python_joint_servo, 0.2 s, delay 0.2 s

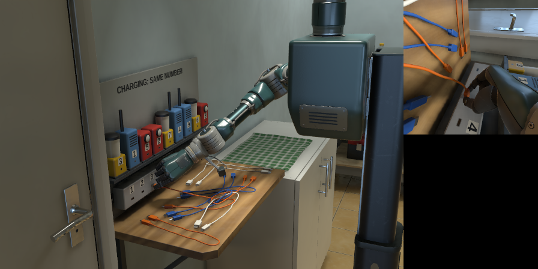R joints 64 45 -104 99 -12 -16 20, 571 -48 65, 78 1 -62, -2 100 -1, 4, tips 16 33 124, 16 59 125, 7 45 63, -10 43 56, -22 42 51. Torso joints 820. Base. Camera -146 1043 625, 43 -85 -29, -90 -44 -3
arm.servo_j([1.118, 0.789, -1.814, 1.734, -0.209, -0.278, 0.348])
arm.gripper.move(0.004)
arm.move_thumb(0.016, 0.033, 0.124)
arm.move_index(0.016, 0.059, 0.125)
arm.move_middle(0.007, 0.045, 0.063)
arm.move_ring(-0.010, 0.043, 0.056)
arm.move_little(-0.022, 0.042, 0.051)
torso.move(0.820)
base.move(0.000, 0.000, 0.000)

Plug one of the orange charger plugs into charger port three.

arm.servo_j([1.144, 0.778, -1.839, 1.721, -0.190, -0.276, 0.338])
arm.gripper.move(0.000)
arm.move_thumb(0.017, 0.056, 0.116)
arm.move_index(0.019, 0.038, 0.116)
arm.move_ring(-0.011, 0.044, 0.055)
arm.move_little(-0.021, 0.041, 0.051)
